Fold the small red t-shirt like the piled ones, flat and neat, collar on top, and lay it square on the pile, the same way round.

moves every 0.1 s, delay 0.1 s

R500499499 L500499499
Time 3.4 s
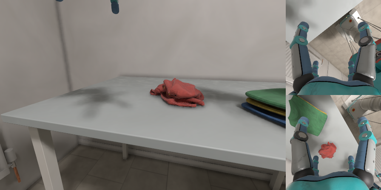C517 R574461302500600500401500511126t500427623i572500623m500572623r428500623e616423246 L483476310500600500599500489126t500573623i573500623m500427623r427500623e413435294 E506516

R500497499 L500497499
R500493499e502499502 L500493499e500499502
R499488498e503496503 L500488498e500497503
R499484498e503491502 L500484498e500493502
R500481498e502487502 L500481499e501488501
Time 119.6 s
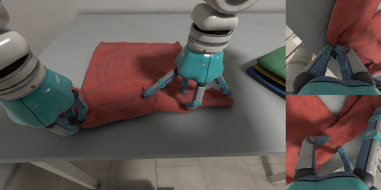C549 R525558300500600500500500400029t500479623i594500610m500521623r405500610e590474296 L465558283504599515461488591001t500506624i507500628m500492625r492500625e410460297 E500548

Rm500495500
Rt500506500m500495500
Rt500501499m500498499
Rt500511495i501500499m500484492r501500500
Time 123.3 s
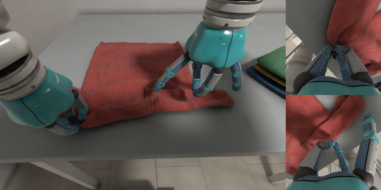C549 R527548297500600500500500400000t500496623i584500618m500507625r415500618e593468295 L464558283504599515461488591001t500506624i507500628m500492625r492500625e410460297 E500548

Rt500502498m500493496r498500499
Rt500499499i500500499m500496497r498500499
Rt500489501i504500497m500507499r496500497
Rt500481501i507500495m500518500r495500495
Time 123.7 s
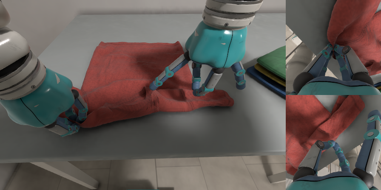C549 R527548297500600500500500400000t500496622i588500615m500506624r410500614e593468295 L464558283504599515461488591001t500506624i507500628m500492625r492500625e410460297 E500548

Rt500480501m500520500r496500497
Ri505500496
Rm500507500r497500497
Rt500499500r497500498
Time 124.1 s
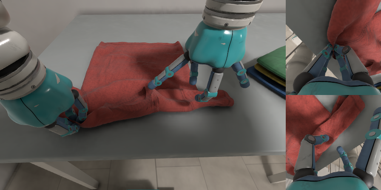C549 R527548297500600500500500400034t500476623i594500610m500523623r406500611e593468295 L465558283504599515461488591001t500506624i507500628m500492625r492500625e410460297 E500548

hold
R499500500
R498502502m500499500
R497505504
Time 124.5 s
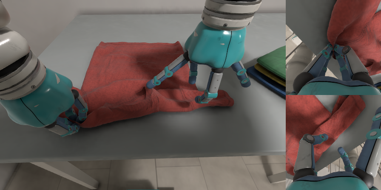C549 R527548297500600500500500400037t500474623i596500609m500525623r405500609e593468295 L464558283504599515461488591001t500506624i507500628m500492625r492500625e410460297 E500548

R496508506
R496509506t500501500r498500498
R497509504
R498509502
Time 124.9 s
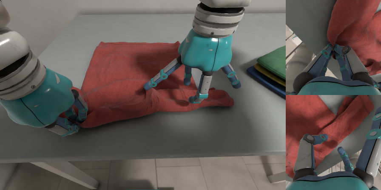C549 R525552300500600500500500400036t500475623i596500609m500524623r405500610e591471296 L465558283504599515461488591001t500506624i507500628m500492625r492500625e410460297 E500548

R500509500
R501509500
R500509499
R500509499
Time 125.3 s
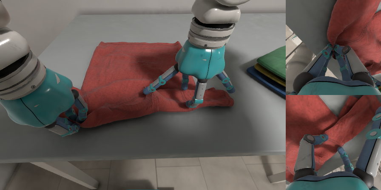C549 R525557300500600500500500400035t500475623i596500609m500524623r405500610e590474296 L464558283504599515461488591001t500506624i507500628m500492625r492500625e410460297 E500548

R500509499
R500507499
Rm500501500
hold
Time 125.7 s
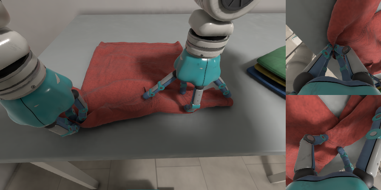C549 R525560300500600500500500400035t500475623i596500609m500524623r405500610e590476296 L465558283504599515461488591001t500506624i507500628m500492625r492500625e410460297 E500548

hold
R500501499t500504500m500496500r499500499
Rt500508500m500492500
Rt500504499m500493498
Rt500515493i496500503m500478489r501500500
R501501499t500523486i495500504m500467477r503500502
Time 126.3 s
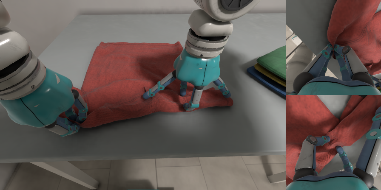C549 R525560301500600500500500400024t500481622i596500609m500518622r406500610e590476296 L465558283504599515461488591001t500506624i507500628m500492625r492500625e410460297 E500548

Rt500523485i495500504m500470476r505500504
Rt500516489i495500504m500478483r504500503
Ri495500504r503500502
Rt500516490i494500504r502500501
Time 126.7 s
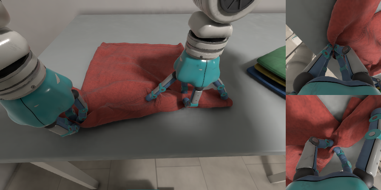C549 R525561300500600500500500400001t500491618i591500613m500506616r412500616e590477296 L465558283504599515461488591001t500506624i507500628m500492625r492500625e410460297 E500548

Rt500517489i494500504m500477482
Rt500519488i494500504m500476482r499500500
Rt500520487i494500503m500475481
Ri494500503m500474479
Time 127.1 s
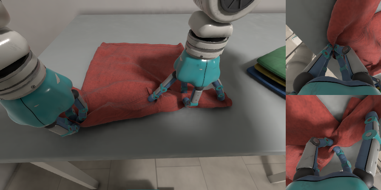C549 R525560300500600500500500400001t500490619i584500618m500505617r417500619e590477296 L465558283504599515461488591001t500506624i507500628m500492625r492500625e410460297 E500548

Rt500521485
Ri495500502m500473477r502500501
hold
Rr503500502
Rm500472476r503500502
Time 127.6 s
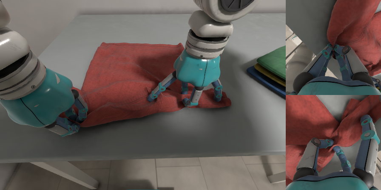C549 R525560300500600500500500400001t500491620i576500621m500506619r417500619e590477296 L465558283504599515461488591001t500506624i507500628m500492625r492500625e410460297 E500548

hold
Rr501500500
Rt500521484
Rr501500500
Rr503500502
R500499499r504500502
R501495497
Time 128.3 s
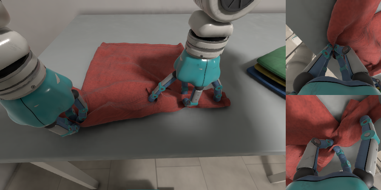C549 R525560300500600500500500400001t500491620i576500621m500506619r418500619e590477296 L465558283504599515461488591001t500506624i507500628m500492625r492500625e410460297 E500548

R502490496r502500501
R502487495r502500501
R501486495r502500501
R501485495e504490500
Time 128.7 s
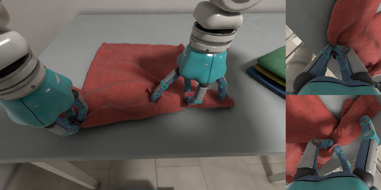C549 R526557299500600500500500400001t500491620i575500621m500506619r422500621e591475296 L465558283504599515461488591001t500506624i507500628m500492625r492500625e410460297 E500548

R502485495e504489500
R502486495r501500500e503490500
R502487495e502490500
R502486495r502500500e505492499
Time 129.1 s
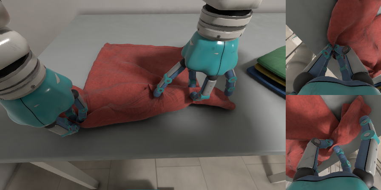C549 R526551297500600500500500400001t500491620i575500621m500506619r424500622e592470296 L464558283504599515461488591001t500506624i507500628m500492625r492500625e410460297 E500548

R502487495e504493499
R501492497
R500496498
hold
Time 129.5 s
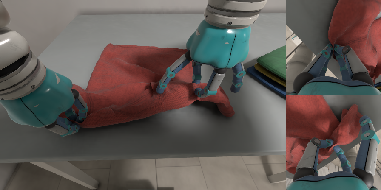C549 R527547296500600500500500400001t500491620i575500621m500506619r425500622e593467295 L465558283504599515461488591001t500506624i507500628m500492625r492500625e410460297 E500548

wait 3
Rt500520485m500473477r499500500
Rt500510492i506500497m500485488r493500497
Rt500491501i515500492m500508501r488500494
Rt500479503i515500491m500525504r485500491
Rt500477503i511500493m500528505
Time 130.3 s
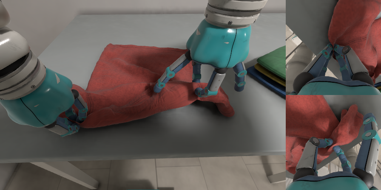C549 R527547296500600500500500400008t500486621i585500617m500508619r417500618e593467295 L465558283504599515461488591001t500506624i507500628m500492625r492500625e410460297 E500548

Ri509500493r491500493
Rt500494500m500509501r493500495
Rt500499500
R500498500t500501500
